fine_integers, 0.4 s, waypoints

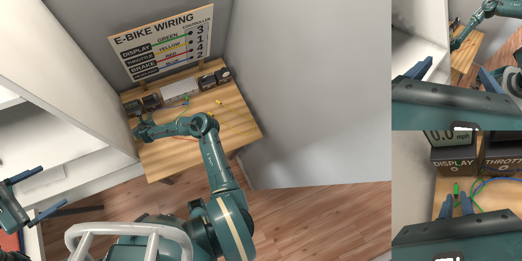R 594 -30 850, 61 15 -78, 24 -97 0, 19. L 336 212 1252, 34 -75 -56, -94 -33 -13, 110. Base. Camera 159 -171 1836, 29 -10 -95, -37 -93 -1
59373,-2959,84990,-28647,-3503,-10104,1942,33599,21227,125175,19455,-14783,11355,11000,0,0,0

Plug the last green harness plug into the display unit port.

60615,-2746,84560,-28768,-3131,-10152,1941,33596,21228,125175,19454,-14783,11355,11000,2,0,1
